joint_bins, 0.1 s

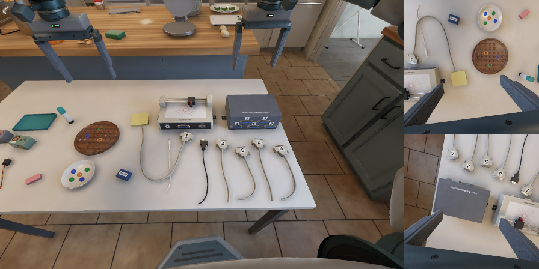R joints 110 37 -97 82 -75 97 -135, 675 -258 279, 0 0 -100, 0 100 0, 128. L joints 109 42 -95 85 103 -98 44, 661 293 279, 0 0 -100, 0 100 0, 128. Torso joints 591. Camera 132 -9 581, 63 -7 -78, -12 -99 0

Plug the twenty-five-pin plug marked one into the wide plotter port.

128 128 128 127 128 128 128 175 128 128 128 128 128 128 128 255 128
